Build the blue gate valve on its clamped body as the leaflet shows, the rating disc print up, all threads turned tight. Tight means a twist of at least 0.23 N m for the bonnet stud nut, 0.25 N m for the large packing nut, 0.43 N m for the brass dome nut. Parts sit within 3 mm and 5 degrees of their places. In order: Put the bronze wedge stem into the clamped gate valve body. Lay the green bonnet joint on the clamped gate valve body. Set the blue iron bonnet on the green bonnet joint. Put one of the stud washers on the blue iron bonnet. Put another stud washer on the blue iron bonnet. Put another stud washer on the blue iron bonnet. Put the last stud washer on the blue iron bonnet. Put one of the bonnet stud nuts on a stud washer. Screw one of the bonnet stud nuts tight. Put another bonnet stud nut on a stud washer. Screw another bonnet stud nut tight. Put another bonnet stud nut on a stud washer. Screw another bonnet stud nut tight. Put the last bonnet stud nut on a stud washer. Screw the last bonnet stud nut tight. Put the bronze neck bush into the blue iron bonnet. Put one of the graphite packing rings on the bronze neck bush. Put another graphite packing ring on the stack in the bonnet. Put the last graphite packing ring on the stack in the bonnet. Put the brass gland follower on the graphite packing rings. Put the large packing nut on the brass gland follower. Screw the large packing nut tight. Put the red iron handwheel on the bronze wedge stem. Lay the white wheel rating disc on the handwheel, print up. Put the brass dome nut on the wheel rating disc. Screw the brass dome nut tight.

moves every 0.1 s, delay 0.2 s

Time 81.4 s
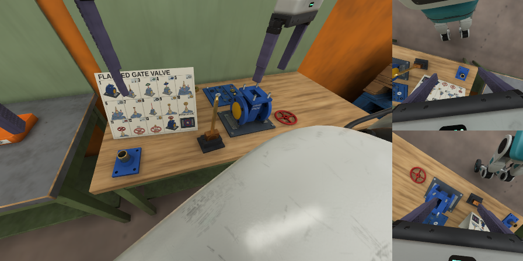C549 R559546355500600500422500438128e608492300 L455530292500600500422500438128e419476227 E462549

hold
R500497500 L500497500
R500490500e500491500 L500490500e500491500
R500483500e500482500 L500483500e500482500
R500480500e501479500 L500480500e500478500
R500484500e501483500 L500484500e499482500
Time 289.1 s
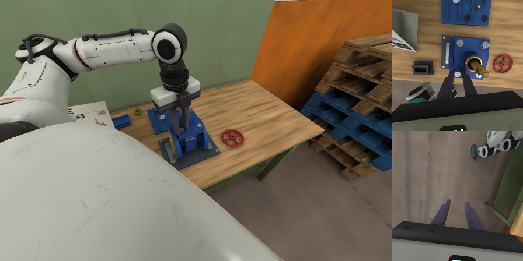C549 R665551199500600500455500589046e602490158 L488586330500600500579500561026e413530334 E540549

L500500500500500500500
hold
L500500500500500500474
hold
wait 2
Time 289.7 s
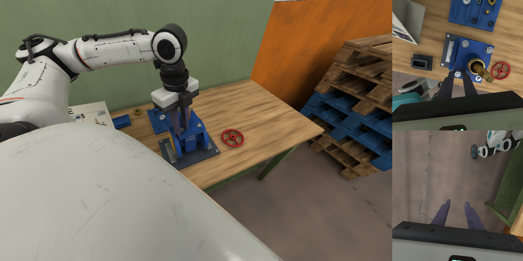C549 R665551199500600500455500589046e602490159 L488586330500600500568500573026e413530334 E540549

L500500500
hold
L500500500500502500500
L500500500500511500500
L500500500500521500500e501498500
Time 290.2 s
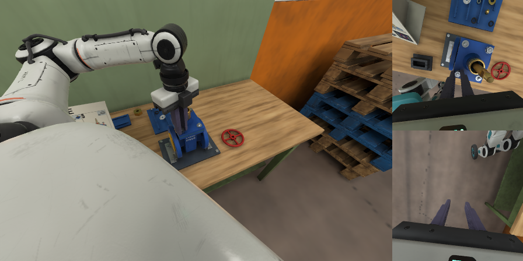C549 R665551199500600500455500589046e602490159 L487586330500600500568500573016e413530334 E540549

L500500500500525500500
L500500500500526500500
L500500500500527500500
L500500500500525500500
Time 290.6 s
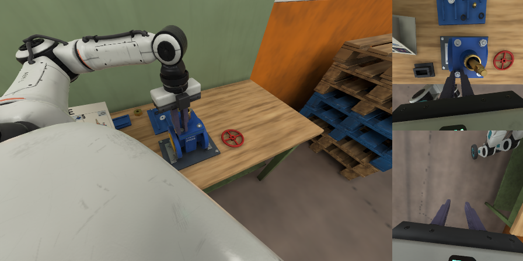C549 R665551199500600500455500589046e602490158 L487587330500600500586500551016e413530334 E540549

L500500500500516500500
L500500500500508500500
hold
hold
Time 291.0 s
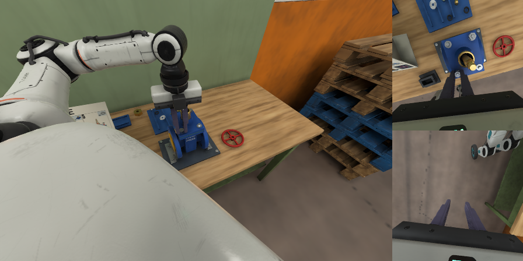C549 R665551199500600500455500589046e602490158 L487587330500600500596500527016e413530334 E540549

L500500500500502500510
hold
hold
hold
hold
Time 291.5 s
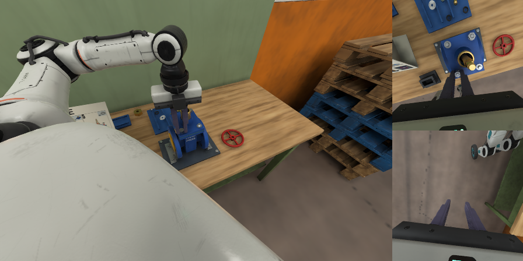C549 R665551199500600500455500589046e602490158 L487587330500600500597500526018e413530334 E540549

hold
hold
hold
L500490500
L500478500
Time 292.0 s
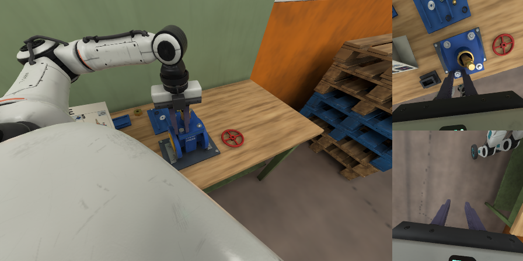C549 R665551199500600500455500589046e602490158 L487587330500600500597500524026e413530334 E540549

L499466500500496500500
L496459502500491500500e504485500
L491463506500487501500
L486472511500484501500
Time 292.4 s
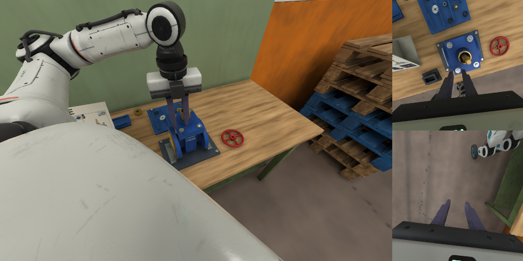C549 R665551199500600500455500589046e602490158 L487576330501600500596500529026e414528334 E540549

L480483516500482500500
L474492520500481500500
L471497523500481500500
L471500524500482501500
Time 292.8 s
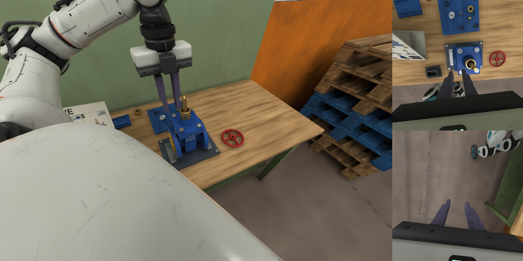C549 R665551199500600500455500589046e601490158 L480564335500600500586500551026e411524332 E540549

L473501526500482501500
L475500528500482500500
L479500531501482500500
L483500533501482501500
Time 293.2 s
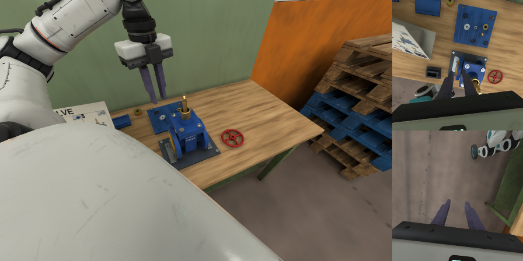C549 R665551199500600500455500589046e602490158 L469564344500600500571500571026e403528327 E540549

L486501535500482501500
L488503535501482501500
L491508533501482500500
L494515529501482500500
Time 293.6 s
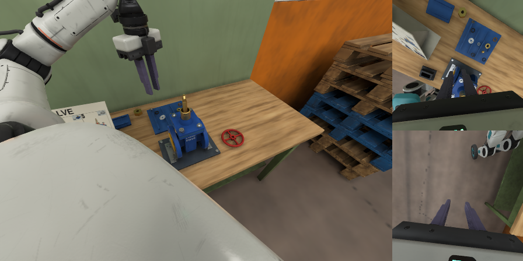C549 R665551199500600500455500589046e601490158 L460564360500600499546501589026e401528325 E540549

L498522526501481500500
L501528524501481500500
L502531523501482501500
L503531522501482500500
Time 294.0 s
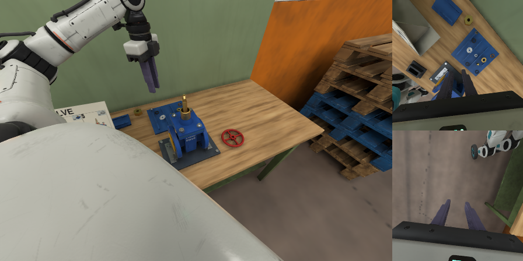C549 R665551199500600500455500589046e602490158 L458570371500600499523501597026e403529327 E540549

L503531522501482500500e507501504
L502532521501482500500e509501506
L503531522501482500500e510503507
L503531522501482500500e511505507
